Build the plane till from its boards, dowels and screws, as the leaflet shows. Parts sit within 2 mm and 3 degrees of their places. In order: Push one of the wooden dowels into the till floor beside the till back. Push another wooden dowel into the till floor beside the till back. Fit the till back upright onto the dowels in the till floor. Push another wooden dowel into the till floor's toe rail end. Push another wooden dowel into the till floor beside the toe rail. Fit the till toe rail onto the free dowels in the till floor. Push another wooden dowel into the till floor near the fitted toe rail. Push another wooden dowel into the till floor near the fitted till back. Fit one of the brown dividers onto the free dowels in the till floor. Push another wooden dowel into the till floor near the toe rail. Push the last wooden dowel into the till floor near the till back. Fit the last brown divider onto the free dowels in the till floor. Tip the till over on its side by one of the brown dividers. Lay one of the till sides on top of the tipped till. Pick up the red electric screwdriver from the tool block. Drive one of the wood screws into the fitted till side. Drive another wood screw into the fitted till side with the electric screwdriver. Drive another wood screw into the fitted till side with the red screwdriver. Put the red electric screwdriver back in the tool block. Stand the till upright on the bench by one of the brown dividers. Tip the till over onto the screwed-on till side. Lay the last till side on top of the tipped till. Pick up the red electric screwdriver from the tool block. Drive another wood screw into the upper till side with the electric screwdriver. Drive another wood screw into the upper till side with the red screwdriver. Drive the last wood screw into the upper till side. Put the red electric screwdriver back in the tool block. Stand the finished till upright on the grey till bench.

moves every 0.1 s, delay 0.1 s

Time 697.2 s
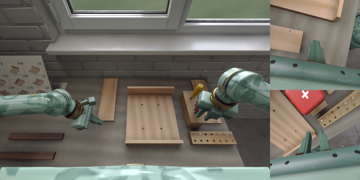C555 R572620301499600501590501457020e627571258 L462639303549587499501499400000e377559273 E500555

R550523473500504499500
R543534478500503500500
R532544484500503500500
R521548489500503500500
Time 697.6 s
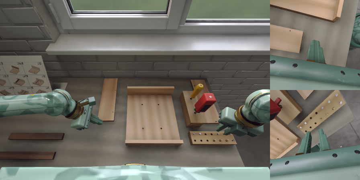C555 R592632290500600501588501452020e638551241 L462639303549587499501499400000e378559273 E500555

R510541493
R504528497500502500500
R501515499
hold
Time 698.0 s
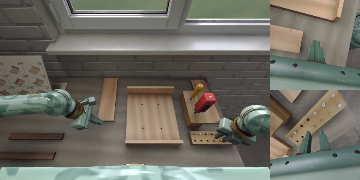C555 R596648288499600500586501449020e637556239 L462639303549587499501499400000e377559273 E500555

hold
R500499499
hold
R500500500
R500504500
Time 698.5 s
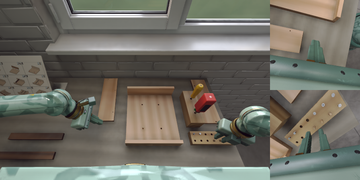C555 R596648287500600500586501449020e637557239 L462639303549587499501499400000e377559273 E500555

R500508500
R499514500
R499517501501499500500
R500517500
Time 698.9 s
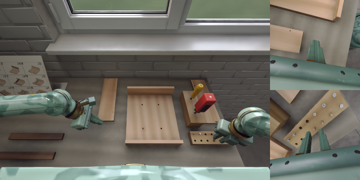C555 R596651288500600500586500449020e636560238 L462639303549587499501499400000e377559273 E500555

R500514500
R500509500
R500504500500500499500
R500502500
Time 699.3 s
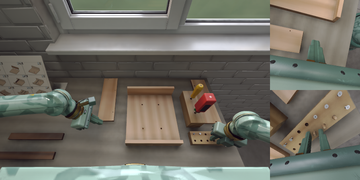C555 R596658288500600501587501450020e634565238 L462639303549587499501499400000e377559273 E500555

hold
hold
R500499499500500500480
hold
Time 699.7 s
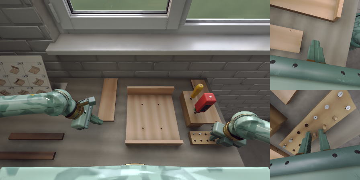C555 R596658288500600501587500450019e634565238 L462639303549587499501499400000e377559273 E500555

hold
hold
R500500500
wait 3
R500496500
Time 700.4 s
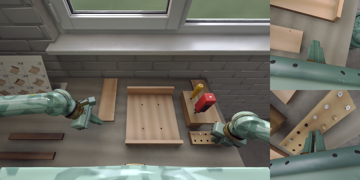C555 R596658288500600501587500450006e634565238 L462639303549587499501499400000e377559273 E500555

R499491500
R499484500500500501500
R499478500
R495472503
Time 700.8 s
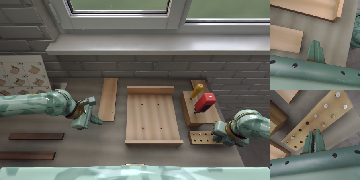C555 R596653288500600501587501450006e635563238 L462639303549587499501499400000e377559273 E500555

R488469508500499500500
R476468515500498500500
R466469520499497500500
R459471525499497500500
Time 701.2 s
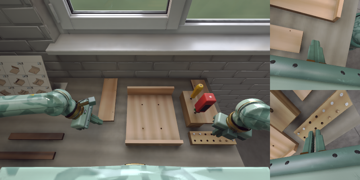C555 R589640292499600501587501452006e636559241 L462639303549587499501499400000e377559273 E500555

R456473527500496500500
R453477528500496500500
R451481529500496500500
R450487531500495500500
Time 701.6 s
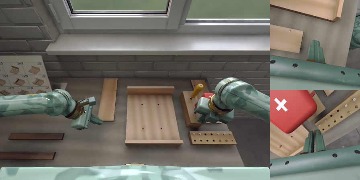C555 R569629304499600500590501456006e627574254 L462639303549587499501499400000e377559273 E500555

R449493531501495500500
R447500532501495500500e453520543
R446505532500495500500e448519538
R446512532500495501500
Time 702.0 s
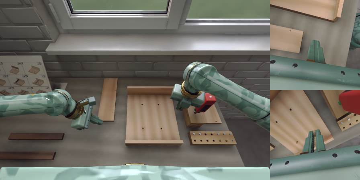C555 R547627317500600500593500463006e610583274 L462639303549587499501499400000e377559273 E500555

R446519532501496501500
R447526532501496501500
R450531530501496501500
R457534526501496500500
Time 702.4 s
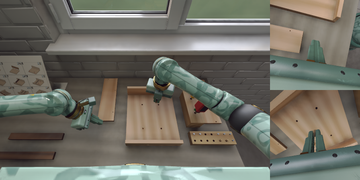C555 R524636330500600499595500470006e585589286 L462639303549587499501499400000e378559273 E500555

R464535521502497500500
R477529513502498501500
R489521506
R498512502
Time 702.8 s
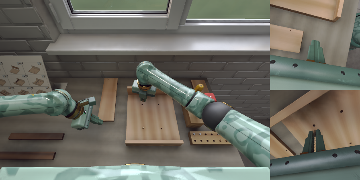C555 R511648338500600500597500474006e566591289 L462639303549587499501499400000e378559273 E500555

hold
R501502500
hold
hold
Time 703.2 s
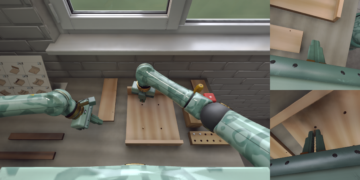C555 R510651338499600500597501474006e565591289 L462639303549587499501499400000e378559273 E500555

hold
hold
hold
R501500500
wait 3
R500501499
R500504499
R500508499
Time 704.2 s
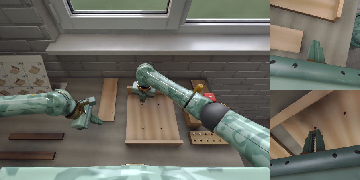C555 R511651338499600500596501474006e565591289 L462639303549587499501499400000e378559273 E500555

R500511498500499500500
R500511498
R500510499
R500508500
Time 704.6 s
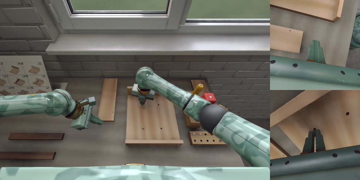C555 R511656338500600500597500475006e564592288 L462639303549587499501499400000e378559273 E500555

R500508500
R500508500
R500509499
R500511499
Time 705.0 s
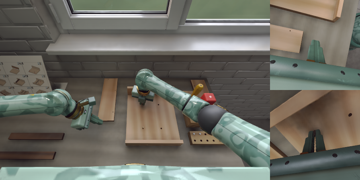C555 R511659338500600501597500475006e563593288 L462639303549587499501499400000e378559273 E500555

R500512499
R500512499
R501512499
hold
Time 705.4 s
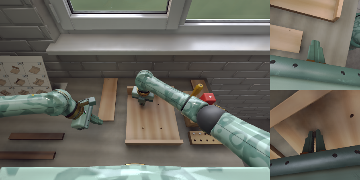C555 R511660339500600500597501475007e562593288 L462639303549587499501499400000e378559273 E500555

hold
hold
R500506499 L488502496500500502540
R500503499 L475504491500500505540
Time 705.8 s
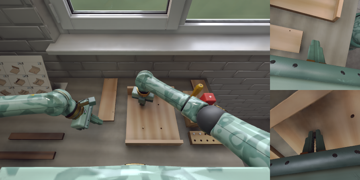C555 R511661338500600500597500475006e562593288 L460640302548588499501499400016e377559272 E500555

R500499499 L458507484500500508532
R500495499500500500514 L445510479500500510500
R500489499 L437511475500500512500
R500483499 L436511473500500513500
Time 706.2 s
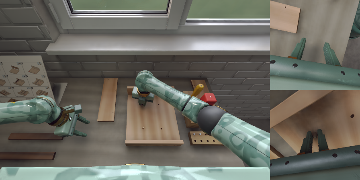C555 R511660338500600500597500475020e563593287 L442643295538593499501499400048e371555263 E500555

R501484499 L435511473500500513500
R500488500 L435511475500500512500
R500493500 L435511475500500512500
L435511474500500513500
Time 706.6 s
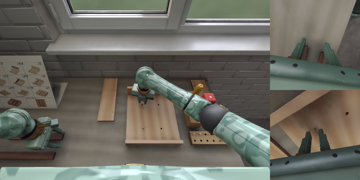C555 R511654338500600500597500475020e564592288 L414648284520598500501499400048e365548247 E500555

L437510475500500513500
L441509477500500512500
L453507482500500509500
L467505487500500506500
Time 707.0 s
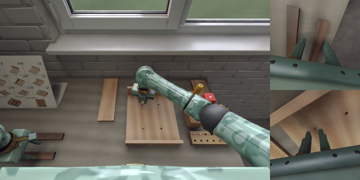C555 R511654338500600500597500475020e565592288 L389652274503600500501500400048e363541236 E500555

L484502493500500504500
hold
hold
hold
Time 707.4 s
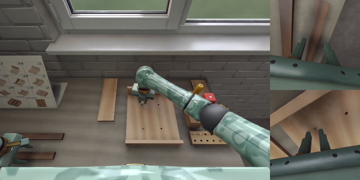C555 R511654338500600500597500475020e564592288 L382653272499600500501500400048e363539233 E500555

hold
hold
R499499500 L501500501
hold
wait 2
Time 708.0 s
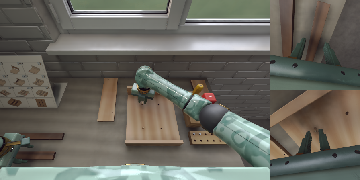C555 R510654338500600500597500475020e564592288 L383653272499600500501500400048e363540234 E500555

L500504500
L500510500
L499517499499500499500
L499521499
L499521500
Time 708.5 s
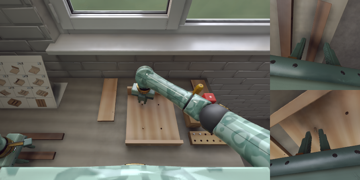C555 R510654338500600500597500475020e564592288 L383657272499600499501499400048e363542236 E500555

L500518500
L500512499
L500507499
L500503500
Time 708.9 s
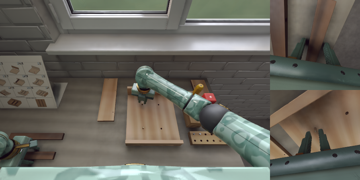C555 R510654338500600500597500475020e564592288 L383665272500600499501499400048e364547241 E500555

hold
hold
hold
L500500500500500500460
L500500499500500500460
